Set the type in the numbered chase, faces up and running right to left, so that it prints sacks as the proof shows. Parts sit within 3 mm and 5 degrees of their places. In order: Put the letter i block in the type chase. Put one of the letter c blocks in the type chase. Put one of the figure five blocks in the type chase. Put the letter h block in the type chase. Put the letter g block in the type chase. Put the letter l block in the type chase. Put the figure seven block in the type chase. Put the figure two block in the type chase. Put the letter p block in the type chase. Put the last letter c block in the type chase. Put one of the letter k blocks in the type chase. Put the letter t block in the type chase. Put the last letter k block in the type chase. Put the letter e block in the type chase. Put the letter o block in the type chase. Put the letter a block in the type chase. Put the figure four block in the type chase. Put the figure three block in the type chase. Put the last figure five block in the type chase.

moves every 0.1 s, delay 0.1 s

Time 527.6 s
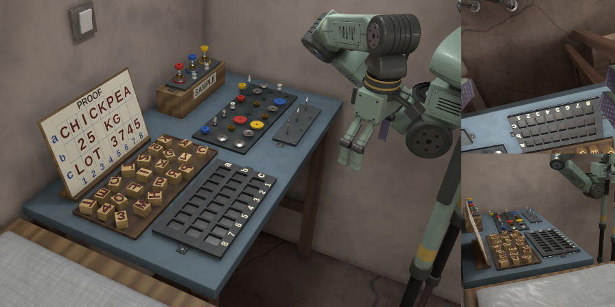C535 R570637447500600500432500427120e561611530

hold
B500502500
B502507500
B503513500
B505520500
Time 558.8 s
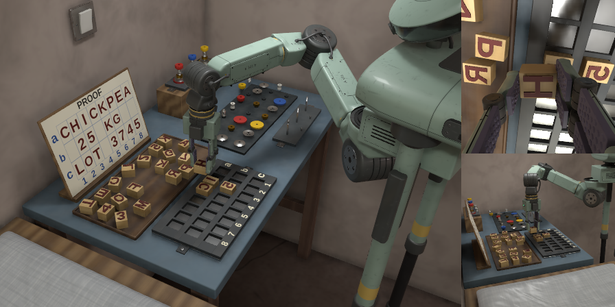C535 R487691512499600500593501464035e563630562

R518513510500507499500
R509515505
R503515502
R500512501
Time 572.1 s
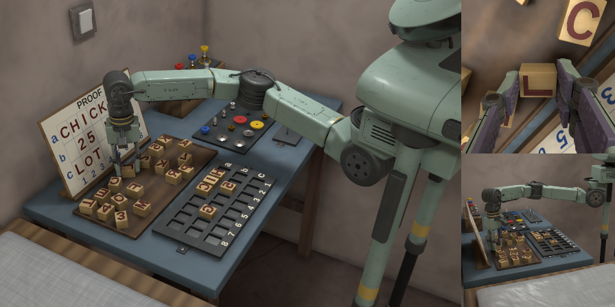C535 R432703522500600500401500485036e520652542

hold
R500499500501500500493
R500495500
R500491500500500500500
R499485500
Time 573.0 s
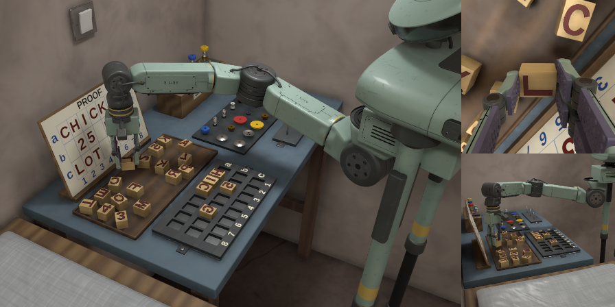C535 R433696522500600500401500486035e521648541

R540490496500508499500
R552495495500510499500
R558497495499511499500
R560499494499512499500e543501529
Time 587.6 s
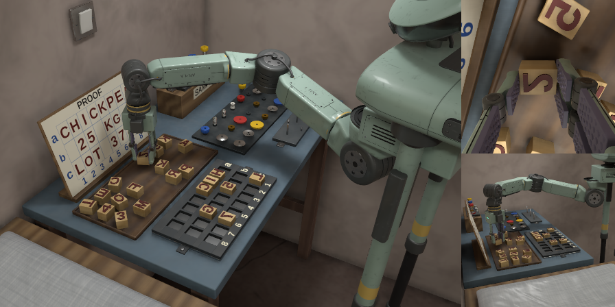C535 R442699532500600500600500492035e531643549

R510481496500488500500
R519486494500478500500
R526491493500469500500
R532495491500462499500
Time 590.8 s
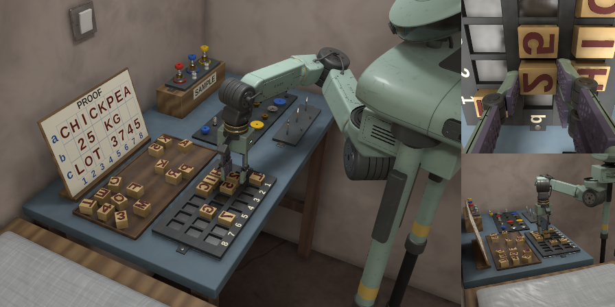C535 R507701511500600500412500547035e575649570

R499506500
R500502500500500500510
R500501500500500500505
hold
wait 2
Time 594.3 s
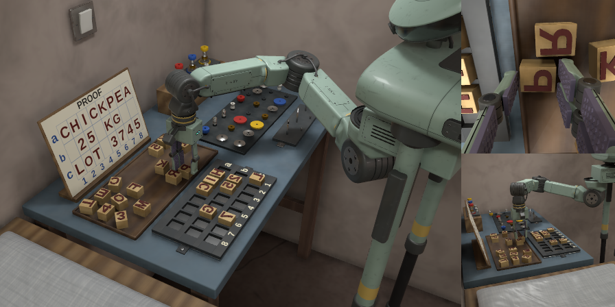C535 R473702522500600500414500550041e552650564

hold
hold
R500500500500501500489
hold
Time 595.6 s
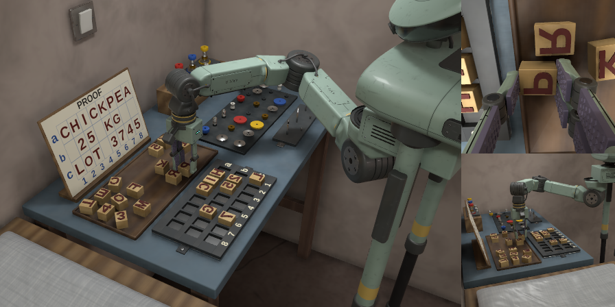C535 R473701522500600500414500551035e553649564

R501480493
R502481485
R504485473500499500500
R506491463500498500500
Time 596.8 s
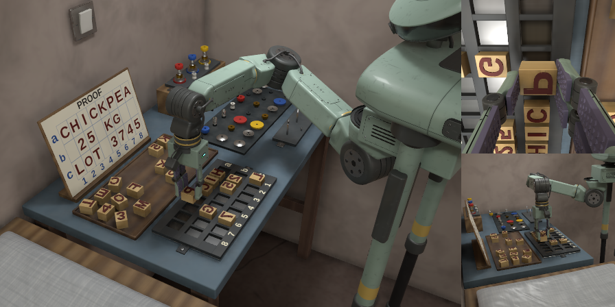C535 R478695486500600500412500547035e537642554

R500512500
R500508500
R500504500
hold
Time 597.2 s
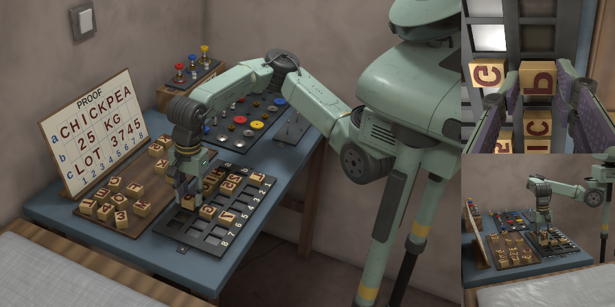C535 R478700486500600500412500547035e536644554

hold
R500501500
R500502500
R501504500
R500505500
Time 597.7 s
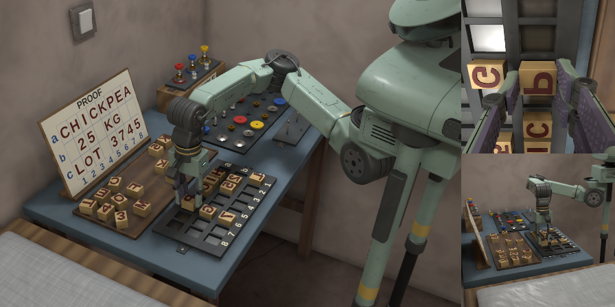C535 R478700486500600500412500547035e536645554

R500506500
R500506500
R500505500
R500503500500500500510
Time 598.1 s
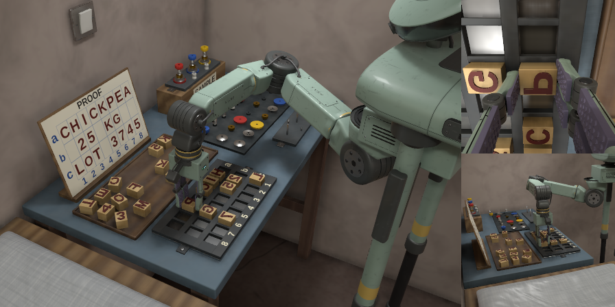C535 R478703486500600500412500547035e536646554

R500501500500500500505
hold
hold
hold
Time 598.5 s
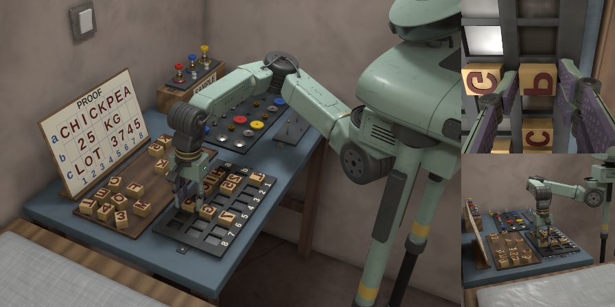C535 R478703486500600500412500547041e536646554

R500497500
R500493500
R500488500
R499486500500501500500
R493484503500505500500
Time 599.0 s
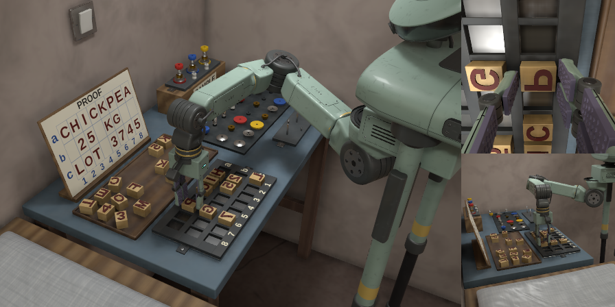C535 R478701486500600500412500547041e536645554

R484485506500510500500
R471489511500518500500
R460493516500526500500
R449497520500533500500
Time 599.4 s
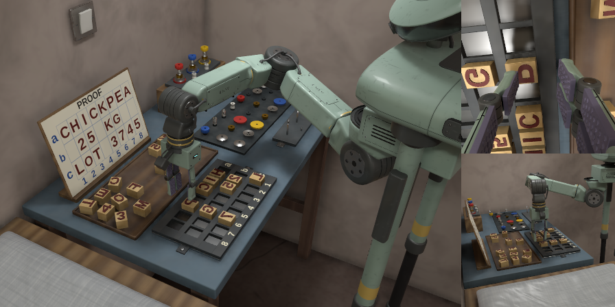C535 R471695488500600500419500559041e535641552

R442499522500537500500
R440500523500538501500
R441501523501538501500
R446502521501535501500
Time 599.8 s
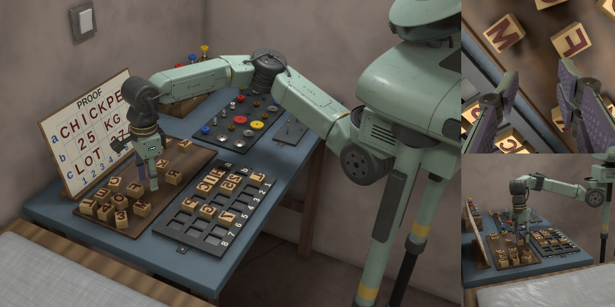C535 R448694497501600499459501591041e525640544

R453503518501530501500
R465506514501523502500
R477507509501515502500
R488506505
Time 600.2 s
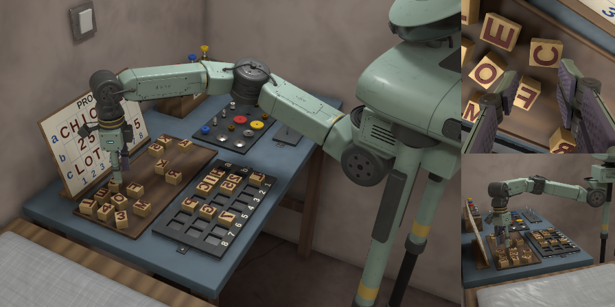C535 R429695505501600500501500600041e515642532

R496502501500502501500
hold
hold
R501505501
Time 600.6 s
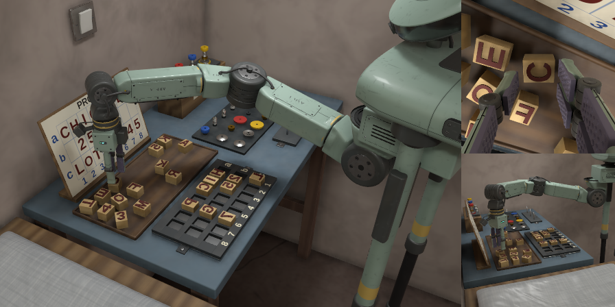C535 R426696506500600500508500600041e513643530

R502510501
R501514501
R500514500
R500512500
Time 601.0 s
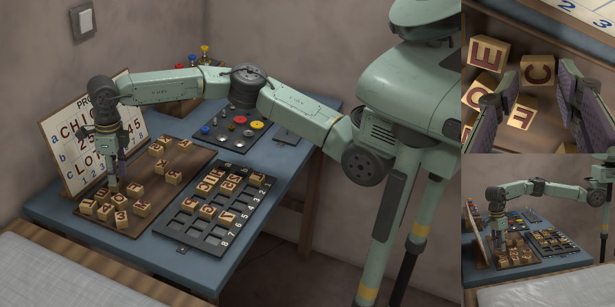C535 R427700507500600500508500600041e513645531

R500508500500500500489
hold
hold
R500500500
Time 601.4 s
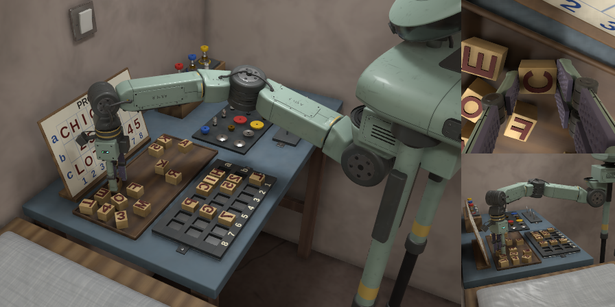C535 R427703507500600500508500600036e513647532

R500499500
R501495500500500500493
R500490500
R500485500
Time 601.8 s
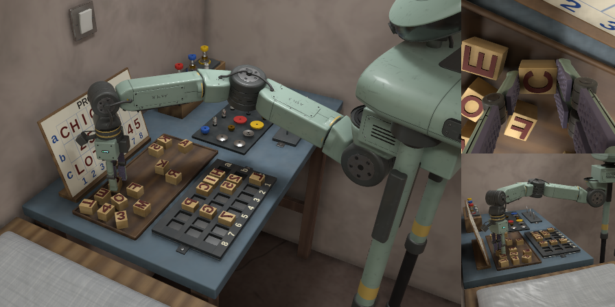C535 R427702506500600500508500600035e513646532

R501483500
R507481502500497500500
R515481504500493500500
R527485508500487499500
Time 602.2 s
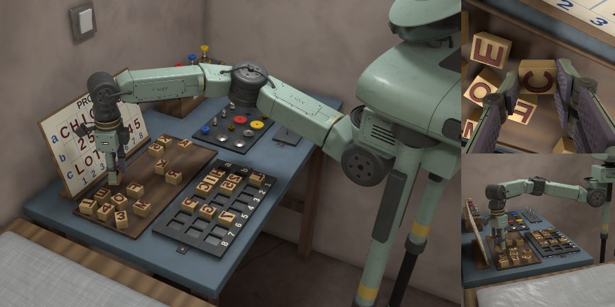C535 R428696507500600500506500600035e514643532

R538490510500482499500
R547495513500479500500
R554497515500476499500
R556499516499474499500e544502537
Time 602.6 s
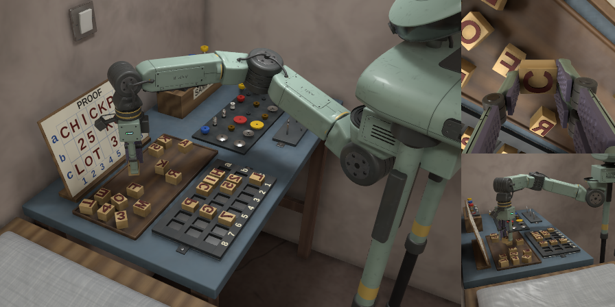C535 R443691511499600501483499598035e526639544

R557500516499473499500e546504534
R557501516499473499500e548506531
R558500516500474498500e548506527
R557500515500474498500
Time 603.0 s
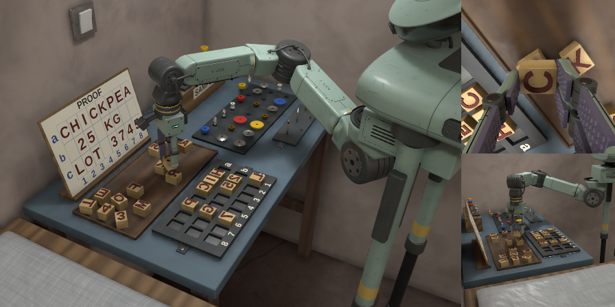C535 R466691517499600500447499585035e547639559

R556501515500474499500
R551504514499476499500
R543506513500480499500
R533509510500484499500
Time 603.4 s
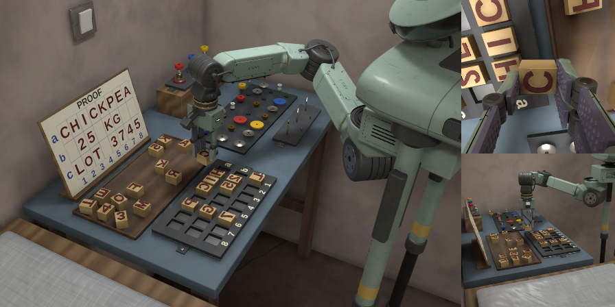C535 R489691523499600500421499561035e567643567

R521512506500490499500
R510515503500495499500
R503515501
R500512500
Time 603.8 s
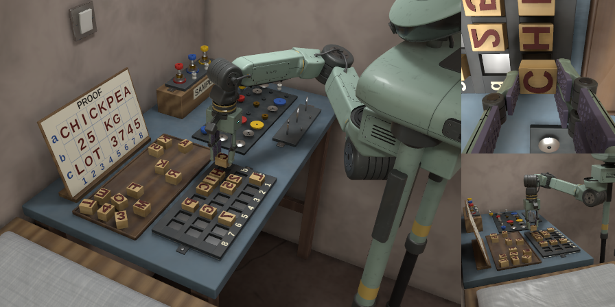C535 R499696526500600500412500547035e577648570

R500509499
hold
R500501500
hold
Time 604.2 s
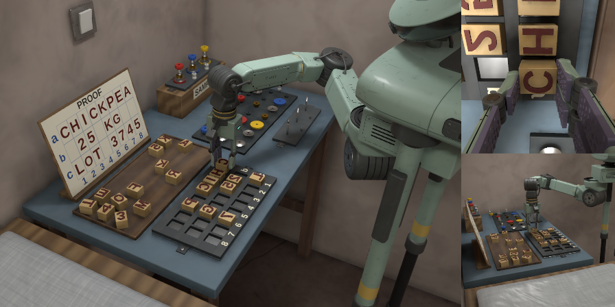C535 R499700526500600500412500547035e577649570

hold
R500501500
R500502500
R500504500
R500506500
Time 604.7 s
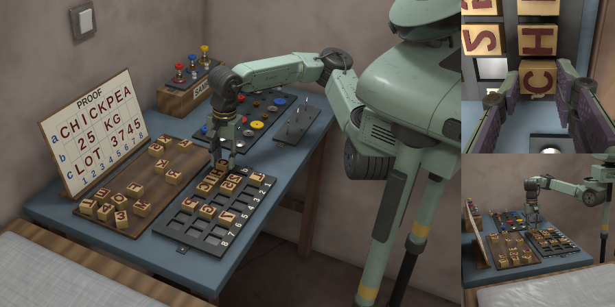C535 R499700526500600500412500547035e577650570

R500506500
R500506500
R500504500
R500503500500500500510
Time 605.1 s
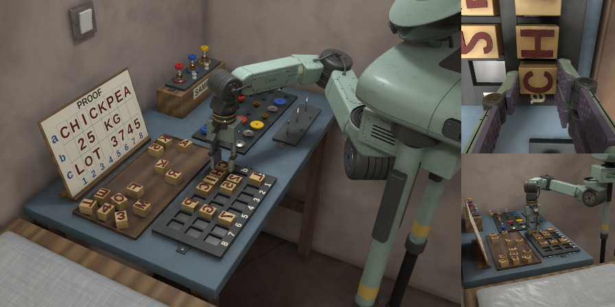C535 R499703526500600500412500547035e577651570

R500501500500500500505
hold
hold
hold
R500497500
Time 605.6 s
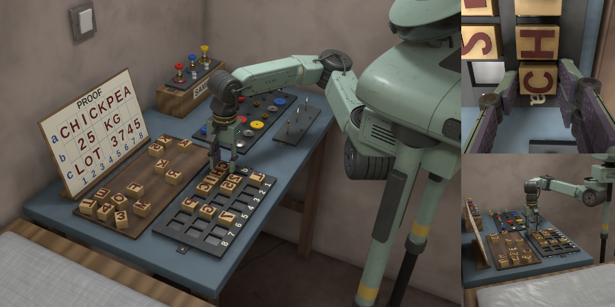C535 R499703526500600500412500547041e577651570

R500493500
R500489500
R499486501
R494484505500501500500
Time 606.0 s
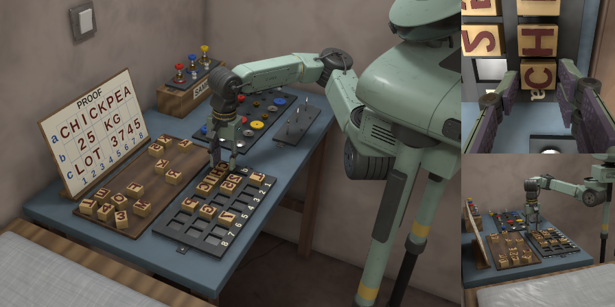C535 R499700526500600500412500547041e577650570

R486485510500502500506
R475489517500503500500
R465493525500504500500
R455496532500505500500
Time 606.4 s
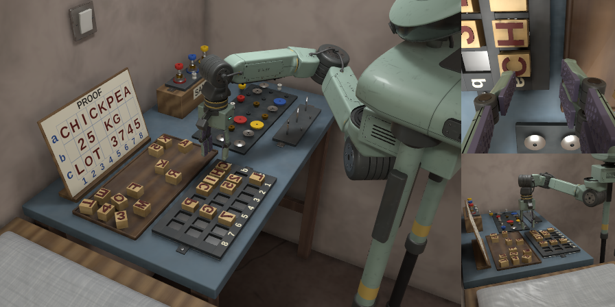C535 R492695531500600500413500549047e574647569

R450498536500506500500
R448501536500506500500
R449502536501506501500
R452502534501505501500
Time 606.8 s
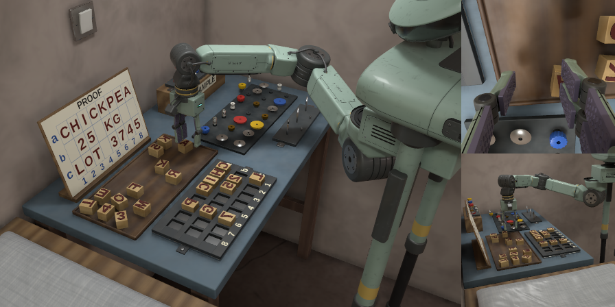C535 R471694546501600499418501557047e560646566

R458503530501505501500
R470506521
R480508514501502501500
R490505508
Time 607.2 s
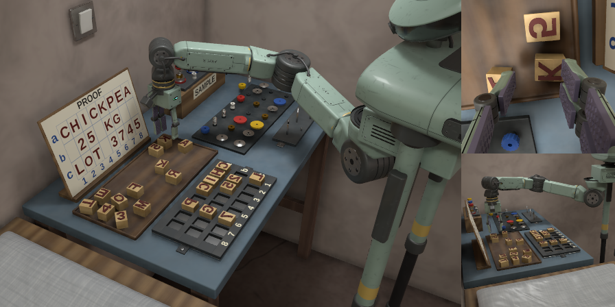C535 R456695557501600499421501561047e546647560

hold
R500500500501500501500
hold
hold
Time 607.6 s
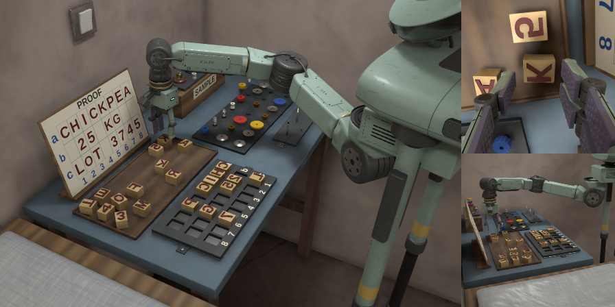C535 R454696558500600500421500562047e544648559

R499505501
R499509501
R499513500
R500514500
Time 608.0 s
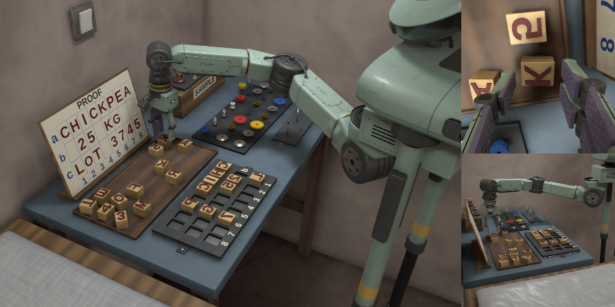C535 R454699559500600500421500562047e544649560

R500512500
R500507500500500500483
R500503500
hold
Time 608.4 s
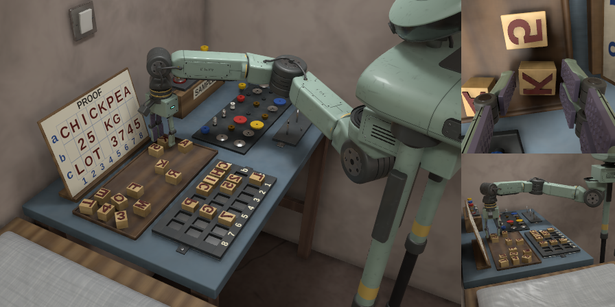C535 R454703559500600500421500562045e544651560

hold
hold
hold
R500499500500500500493
R500495500
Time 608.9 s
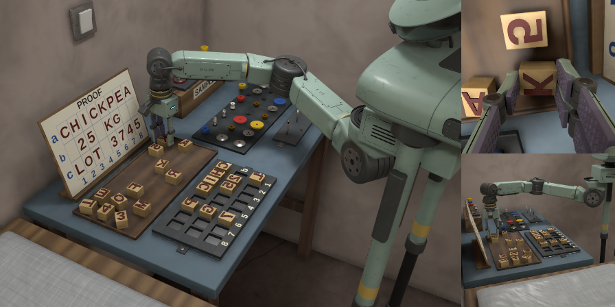C535 R454703559500600500421500562035e544651560

R500490500
R500486500
R500482499
R504481493
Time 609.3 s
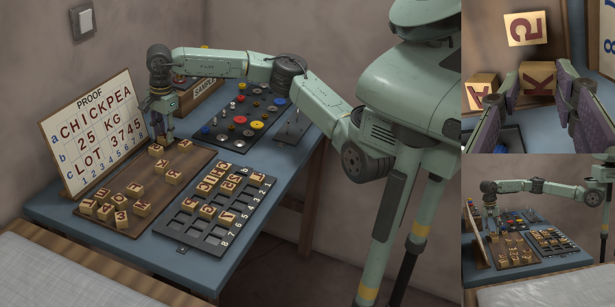C535 R454699559500600500421500562035e544649560

R508481485500499500500
R515485474500498500500
R521490463500497500500e515499507
R527495453500497500500e515498507
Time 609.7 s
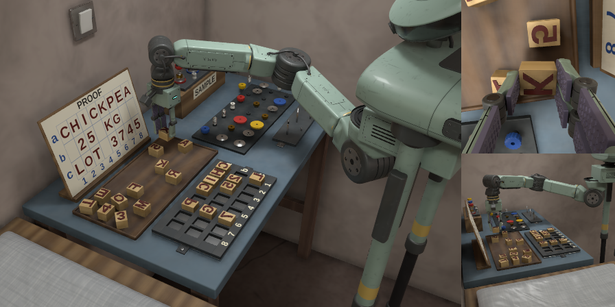C535 R457692553500600500421499561035e546645560

R530498448499496499500e514498506
R532499446499496499500
R532500444499496499500
R532500444499496499500
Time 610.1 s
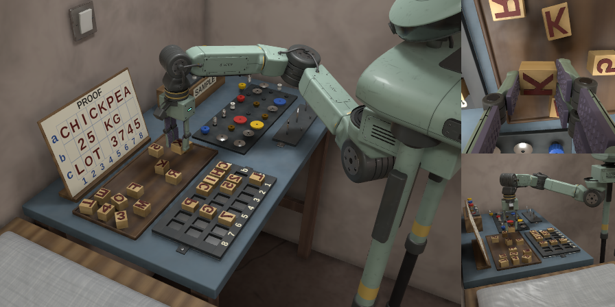C535 R469691532499600501417499556035e553644563

R531500445499496499500
R532500443499496499500
R532501444499496499500
R528503450499496499500
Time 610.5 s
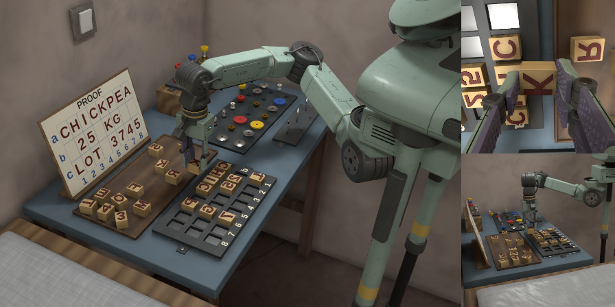C535 R482691508500600501414499552035e553642562

R525506456499497500500
R518509468499498500500
R512513478
R505515489499499499500
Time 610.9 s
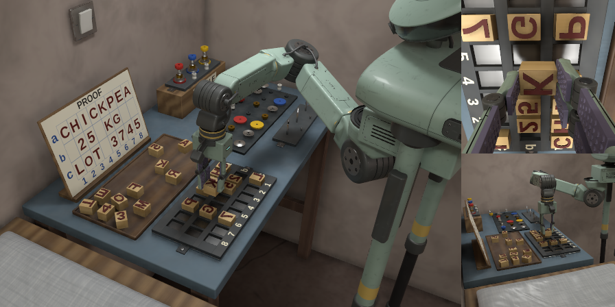C535 R493693490499600501412499548035e549640560

R501515496
R500511500
R500508501
hold
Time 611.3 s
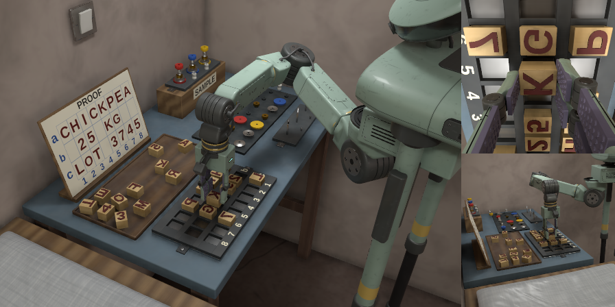C535 R494699487500600500412500547035e547642560

R500501500
hold
hold
R500501500
R500502500
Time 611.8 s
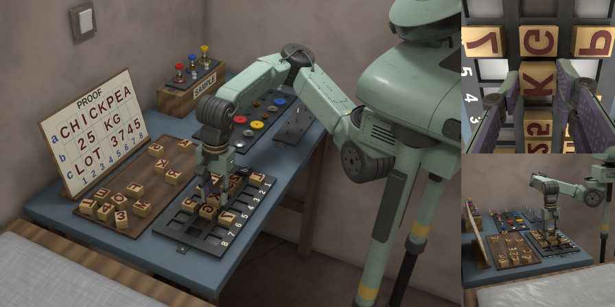C535 R494700487500600500412500547035e547643560

R500504500
R500506500
R500507500
R500506500
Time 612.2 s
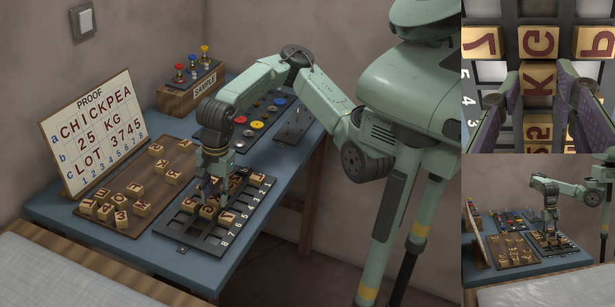C535 R494702487500600500412500547035e547643560

R500504500
R500503500500500500510
R500501500500500500505
hold
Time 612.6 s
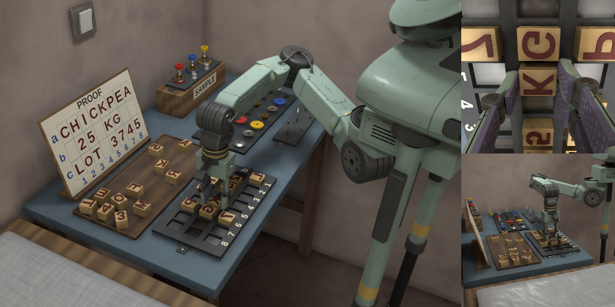C535 R494704487500600500412500547040e547644560

R500500500
R500500500
R500497500
R500493500
R500488500
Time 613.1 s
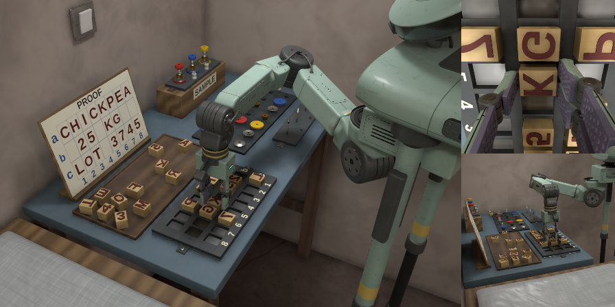C535 R494703487500600500412500547041e547644560

R499486500500501500500
R495485500500505500500
R488485499500511500500
R480488499500521500500
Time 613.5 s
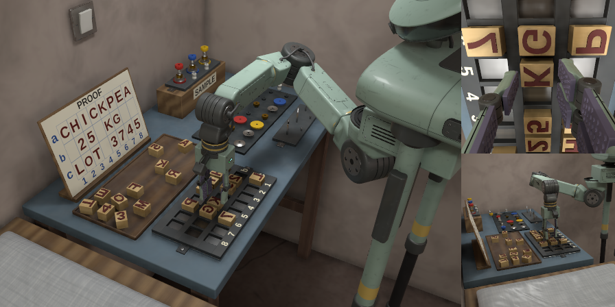C535 R493698487500600500413500549041e547641560

R472493498500529500500e485491488
R464497498500536500500
R459498497500541500500
R458499498500544500500
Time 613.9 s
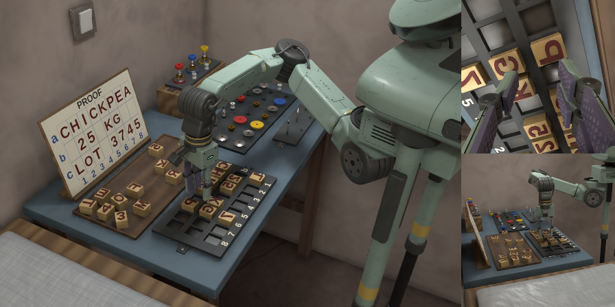C535 R482694487500600500439500579041e541637555

R457500498500545501500
R457500498501544501500e476498480
R458500497501544501500e473510481
R458501497500544501500e474509480
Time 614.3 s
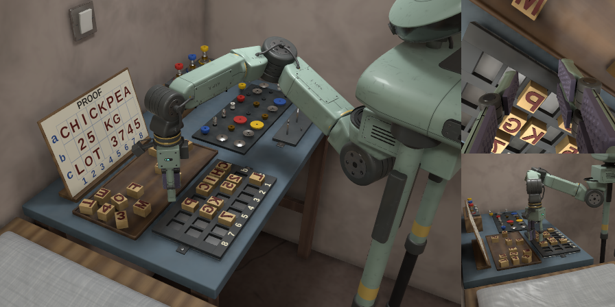C535 R464694486501600500498500600041e531634546

R457501498500544501500
R457500498501544501500
R457500497501544501500
R458500498500543501500
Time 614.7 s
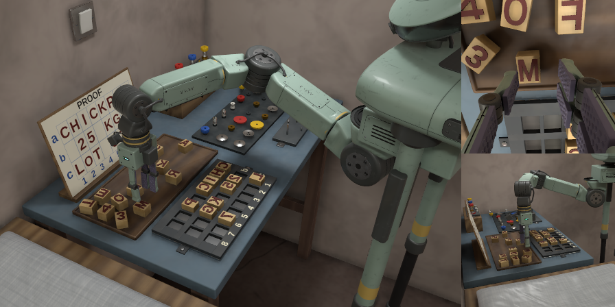C535 R446694485501600500559499581041e520636536

R458500498500543501500
R458501498500543501500
R458502497501543501500
R462502498501540501500
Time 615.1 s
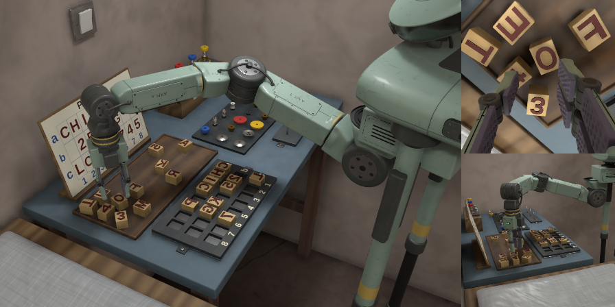C535 R429694484501600499595499531041e510637522

R468503498501533501500
R475506499501526501500
R483508499501517501500
R491506500500508501500
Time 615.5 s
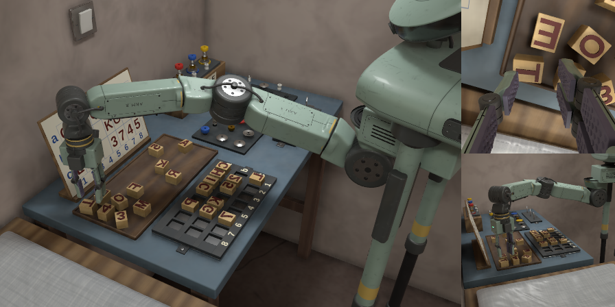C535 R415695484501600500598499481041e502642505

hold
hold
hold
R501504500
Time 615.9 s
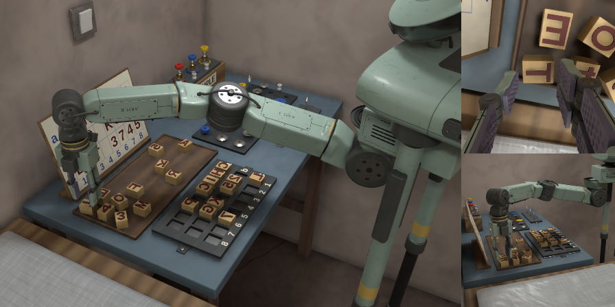C535 R413696484500600500597500474041e501644502

R501509500
R500514500
R500515500
R500512500
